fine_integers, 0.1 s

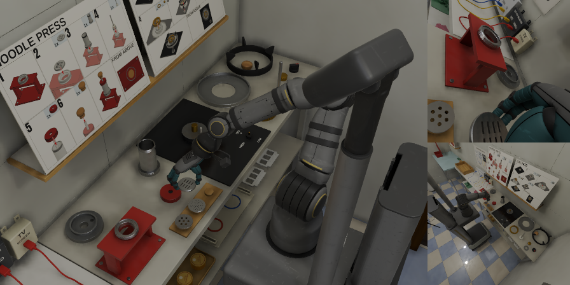R 391 6 122, 0 0 -100, 72 70 0, 47, tips 13 8 105, 18 68 105, 3 68 105. Base. Camera -151 801 1186, 36 -63 -69, -87 -49 0
39081,628,12224,12210,28933,-33,4670,1270,836,10452,1760,6772,10535,300,6759,10496,0,0,0

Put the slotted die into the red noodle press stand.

40449,5771,15345,12105,28983,168,3175,1294,2281,10327,1706,5802,10436,372,6273,10411,8,12,-1
